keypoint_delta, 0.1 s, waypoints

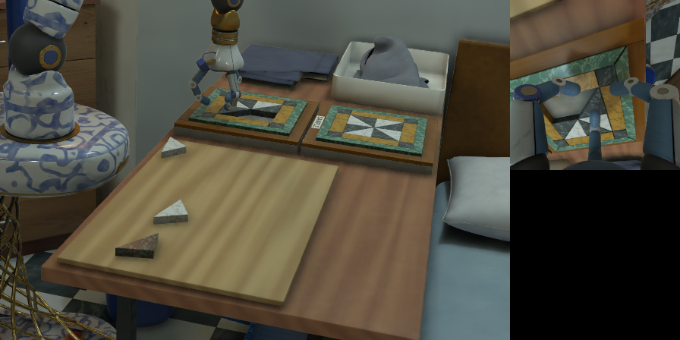R -31 664 1854, 0 100 -2, -51 2 86, 47, tips 0 -32 133, 27 16 133, -28 16 133. Base. Camera 723, 3 40 91, 100 -7 0

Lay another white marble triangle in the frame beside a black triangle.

R452499399497500496502498509t500500500i500500500m501499500 B500500500
